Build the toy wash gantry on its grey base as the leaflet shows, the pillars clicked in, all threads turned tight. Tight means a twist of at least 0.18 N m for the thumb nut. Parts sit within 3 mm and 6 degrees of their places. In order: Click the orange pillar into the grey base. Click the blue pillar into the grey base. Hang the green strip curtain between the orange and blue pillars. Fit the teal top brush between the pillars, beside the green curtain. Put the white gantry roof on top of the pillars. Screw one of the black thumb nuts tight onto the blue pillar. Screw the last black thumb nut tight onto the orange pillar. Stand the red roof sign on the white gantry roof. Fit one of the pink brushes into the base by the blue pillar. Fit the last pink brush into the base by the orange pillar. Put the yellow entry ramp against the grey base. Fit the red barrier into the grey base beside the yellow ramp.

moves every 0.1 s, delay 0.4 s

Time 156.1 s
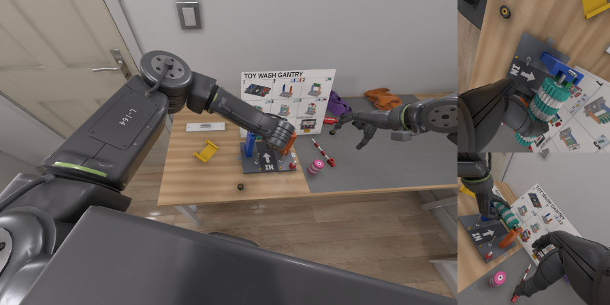C556 R592592327499600500462500592072t512497604i520582606m506582605r492534556l482533550e628552236 L542616349531532590499406534037t514490605i520440605m506440605r491464547l482465543e465546322 E513556

L499506499
L499505499
L499503499
hold
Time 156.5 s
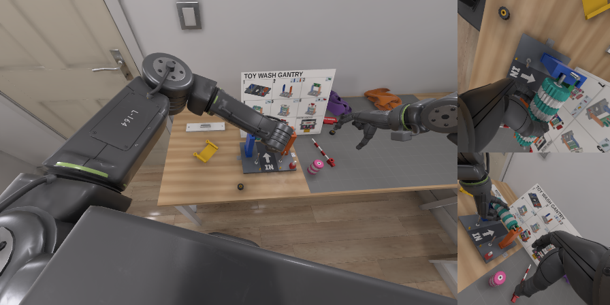C556 R592592327499600500462500592072t512497604i520582606m506582605r492534556l482533550e628552236 L542618349531533589500406534037t514490605i520440605m506440605r491464547l482465543e466548322 E513556

L499500499
hold
hold
L499502499
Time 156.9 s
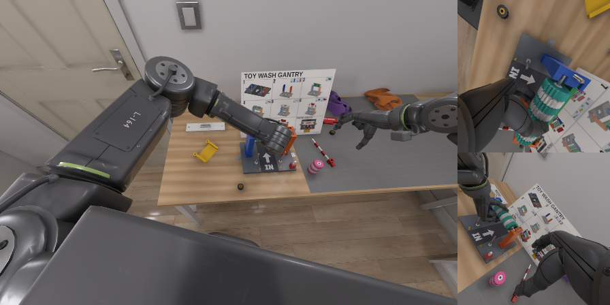C556 R592592327499600500462500592072t512497604i520582606m506582605r492534556l482533550e628552236 L542620349531532589500406534037t514490605i520440605m506440605r491464547l482465543e466549322 E513556

L499506499
L499511499e502514499
Re500500502 L499515499e500522499
L499518499e498522499
L498519499
L499515499
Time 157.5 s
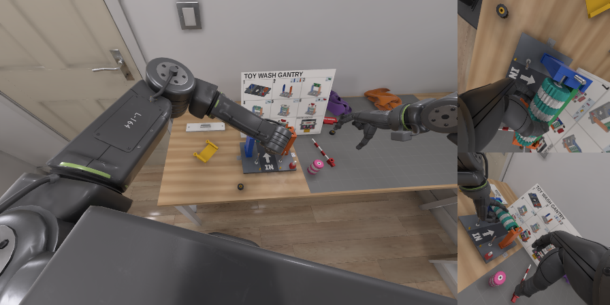C556 R592592327499600500462500592072t512497604i520582606m506582605r492534556l482533550e628552236 L542621349531532589500406534037t514490605i520440605m506440605r491464547l482465543e466551322 E513556

L499511499
L499506499
hold
hold
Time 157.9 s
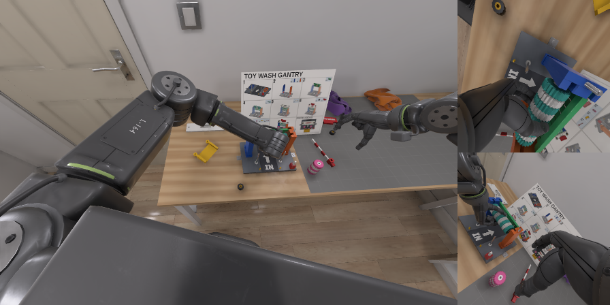C556 R592592327499600500462500592072t512497604i520582606m506582605r492534556l482533550e628552236 L542627349531533589500406534037t514490605i520440605m506440605r491464547l482465543e466556322 E513556

hold
Lt500482498i499508499m499509497
Lt500494500i500503500m500503499
Lt500501500i500499500m500499500
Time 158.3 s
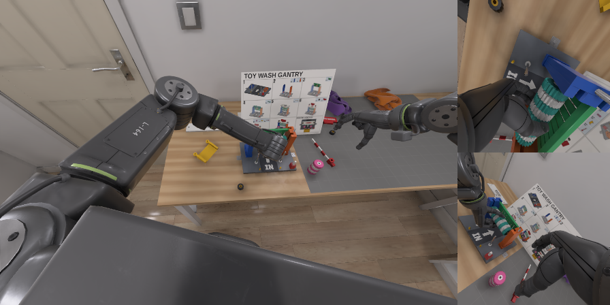C556 R592591327499600500462500592072t512497604i520582606m506582605r492534556l482533550e628552236 L542630349531532589500406534037t514490605i520440605m506440605r491464547l482465543e466558322 E513556

Lt500501500
Lt500501500i500498500m500498500
Lt500502500i500498500m500498500
Lt500505500i500493500m500493500r500501501l500501501
Lt500509500i500487500m500487500l500500502
L499500499t499512500i500483500m500483500r500500504l500501503
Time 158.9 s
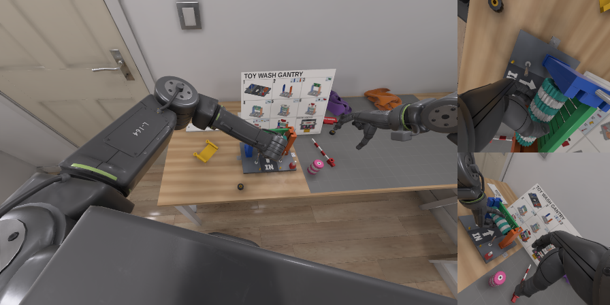C556 R592591327499600500462500592072t512497604i520582606m506582605r492534556l482533550e628552236 L542630349531532589500406534041t514492605i520438606m505438605r491464547l482465543e467558322 E513556

Lt499510500i499486500m500486500r500501503l501502504
Lt499504499i499492499r500501506l501502504
hold
L499499499t500499500r500500504
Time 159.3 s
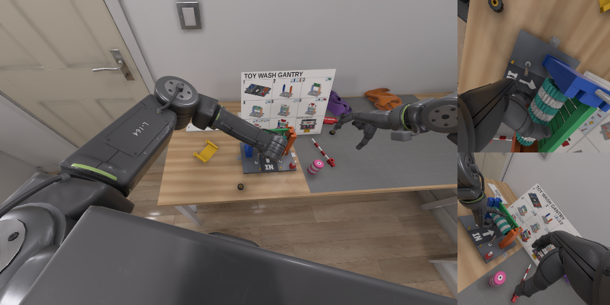C556 R592591327499600500462500592072t512497604i520582606m506582605r492534556l482533550e628552236 L542630349531532589500406534057t514498605i520429606m505429606r491465548l481465544e467558322 E513556

Lr500500502l500500502
hold
hold
L498499498
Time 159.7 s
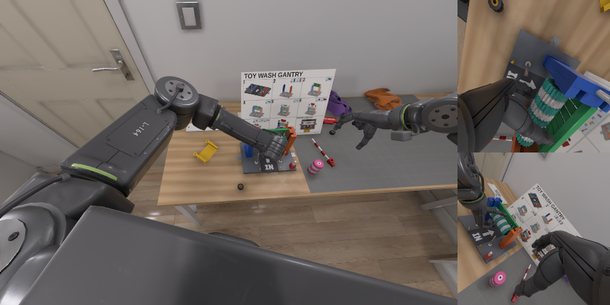C556 R592591327499600500462500592072t512497604i520582606m506582605r492534556l482533550e628552236 L542630349531532589500406534074t513505604i520418605m506418606r492466554l482467549e467558322 E513556

L496496491
L493492483500499500500
L489483472499496498500
L486473466498491495500
L487458474497484491500
L491446488496478488500e493472503
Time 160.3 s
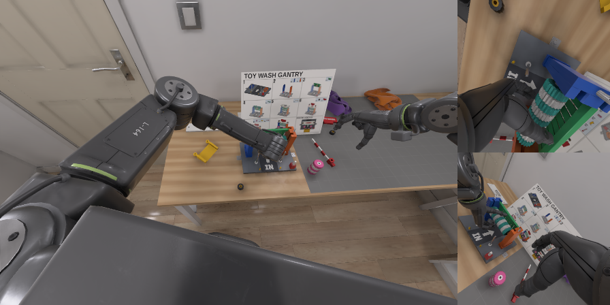C556 R592592327499600500462500592072t512497604i520582606m506582605r492534556l482533550e628552236 L542630348531533589500406534074t513504605i520418605m506418606r492466555l482467550e466558322 E513556

L493440503495473486500e496455501
L493442511494471485500e497451499
L488450517494470484500e493452497
L482458521495469483500e485466498
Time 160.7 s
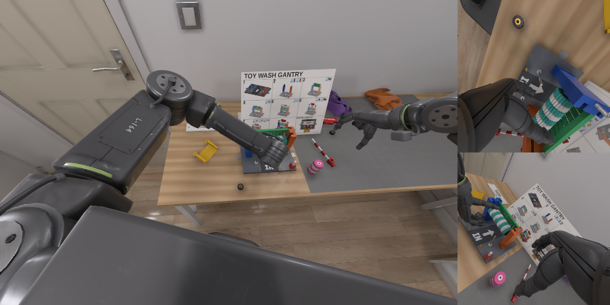C556 R592591327499600500462500592072t512497604i520582606m506582605r492534556l482533550e628552236 L538622338525533591492407536074t513504605i520418605m506418606r492466555l482467550e463555323 E513556

L475468525495469482500e477479500
L471475527495469482500e476481499
L469482528495469482500e473488500
L468487528495469482500e475486498
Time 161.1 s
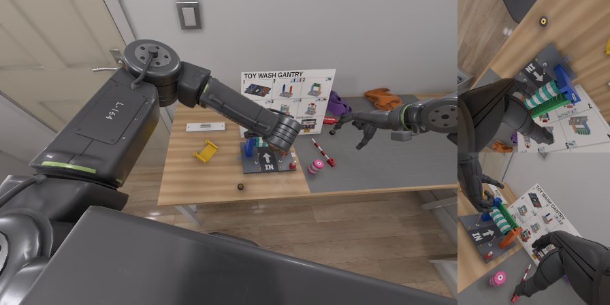C556 R592592327499600500462500592072t512497604i520582606m506582605r492534556l482533550e628552236 L534601342497538593461414534074t513504605i520418605m506418606r492466555l482467550e460536323 E513556

L468491527495469482500e475490498
L467493527496469482500e475494498
L467495526496469482500
L467497526496469481500
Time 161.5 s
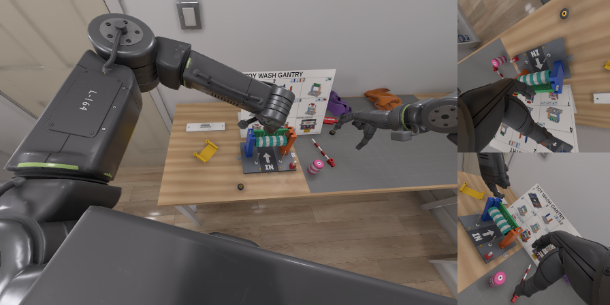C556 R592592327499600500462500592072t512497604i520582606m506582605r492534556l482533550e628552236 L524593351473546585434427519074t513504605i520418605m506418606r492466555l482467550e451531322 E513556

L467500526496469481500
L467502525496469481500
L467505525497469482500
L467507525497469481500
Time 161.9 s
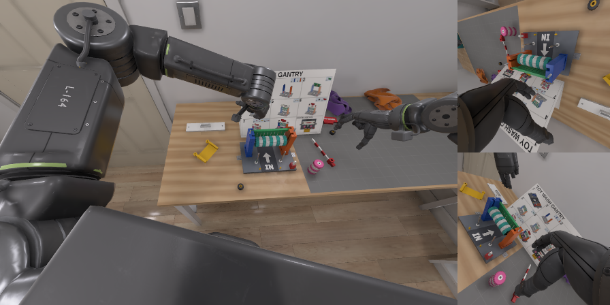C556 R592591327499600500462500592072t512497604i520582606m506582605r492534556l482533550e628552236 L514591359458556571419442498074t513504605i520418605m506418606r492466555l482467550e444529322 E513556

L467509525498469481500e479513498
L467512524498469481500
L468515524498469481500
L468519523498470481500
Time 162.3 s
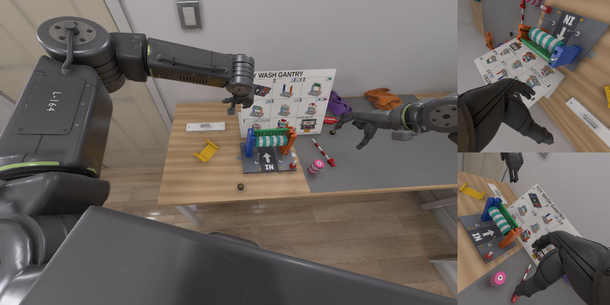C556 R592591327499600500462500592072t512497604i520582606m506582605r492534556l482533550e628552236 L502593368449572547414462465074t513504605i520418605m506418606r492466555l482467550e432535321 E513556

L469523523499470481500
L470527521499470481500
L471532520499470481500
L472535519499470481500
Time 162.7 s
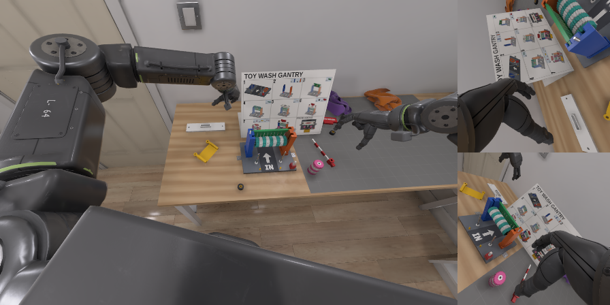C556 R592592327499600500462500592072t512497604i520582606m506582605r492534556l482533550e628552236 L492597375452583529424478439074t513504605i520418605m506418606r492466555l482467550e427539320 E513556

L473540518499470482500
L473543517500470482500
L473548517500471482500
L473552517501473483500
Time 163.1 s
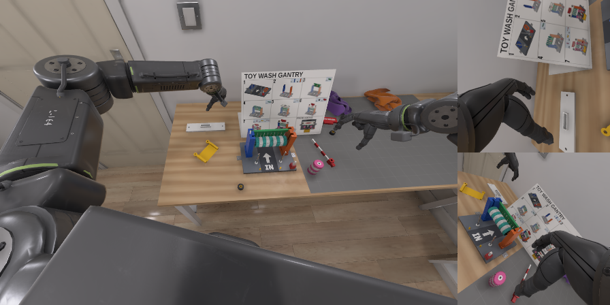C556 R592592327499600500462500592072t512497604i520582606m506582605r492534556l482533550e628552236 L481608383467594510451492413074t513504605i520418605m506418606r492466555l482467550e421549319 E513556

L475554516501476485500
L480553513501481488500
L487545507501488493500e512524499
L494535502501494496500
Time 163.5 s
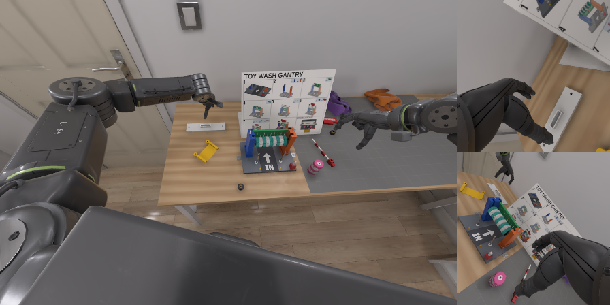C556 R592592327499600500462500592072t512497604i520582606m506582605r492534556l482533550e628552236 L474621388484599502480498402074t513504605i520418605m506418606r492466555l482467550e419557318 E513556

L498520500
hold
hold
hold
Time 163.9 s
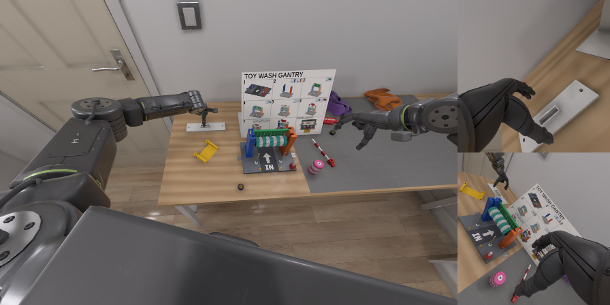C556 R592592327499600500462500592072t512497604i520582606m506582605r492534556l482533550e628552236 L467639393499600500504500400074t513504605i520418605m506418606r492466555l482467550e421568316 E513556

hold
hold
hold
L501499498
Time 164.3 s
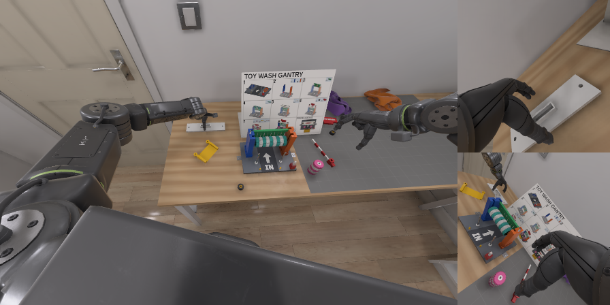C556 R592592327499600500462500592072t512497604i520582606m506582605r492534556l482533550e628552236 L467645393500600500506500400074t513504605i520418605m506418606r492466555l482467550e423570316 E513556

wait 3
L499503499
L499507499
L499513499
L499517499
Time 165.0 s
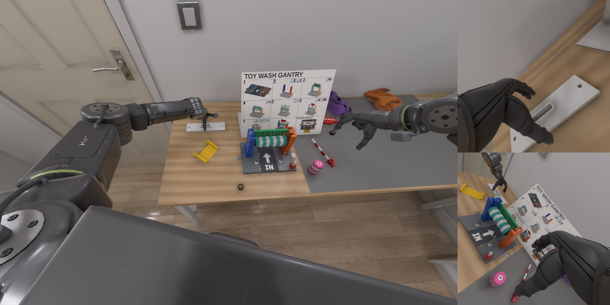C556 R592592327499600500462500592072t512497604i520582606m506582605r492534556l482533550e628552236 L467645393500600500506500400074t513504605i520418605m506418606r492466555l482467550e423570316 E513556

L499517499
L500514499
hold
L500503499
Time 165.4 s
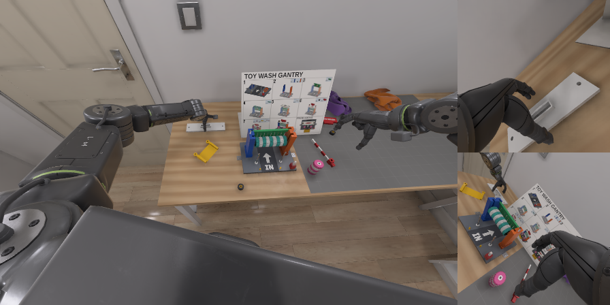C556 R592592327499600500462500592072t512497604i520582606m506582605r492534556l482533550e628552236 L467648393500600500506500400074t513504605i520418605m506418606r492466555l482467550e424571316 E513556

hold
hold
Lt500498500i500503500m500502500
Lt500496500i500506500m500504500
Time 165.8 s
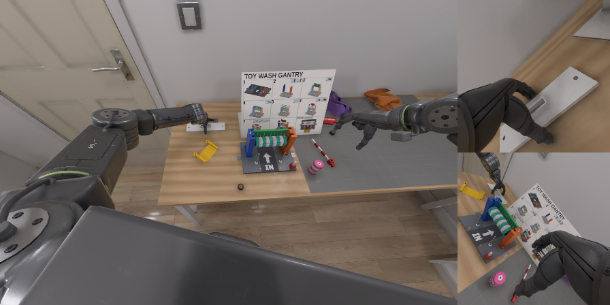C556 R592592327499600500462500592072t512497604i520582606m506582605r492534556l482533550e628552236 L467652393500600500506500400074t513504605i520418605m505418606r492466555l482467550e426574316 E513556

Lt500496500m500505500
Lt500496500i500506500m500505500
Lt500496500i500506500m500505500
Lt500496500i500506500m500505500
Lt500496500i500505500m500505500
Lt500496500i500505500m500505500
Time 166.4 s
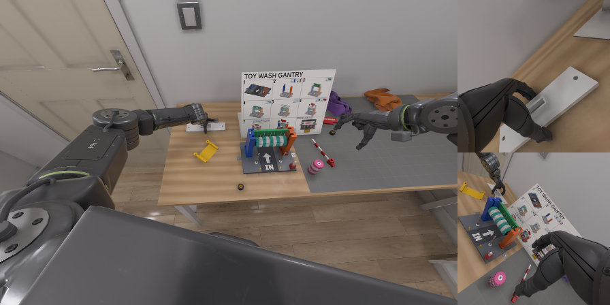C556 R592592327499600500462500592072t512497604i520582606m506582605r492534556l482533550e628552236 L467652393500600501506501400065t513500605i520424605m505422605r492466555l482467550e426574316 E513556

Lt500496500i500505500m500505500
Lt500501500i501500500m500505500
Lm500505500
Li500499500m500505500
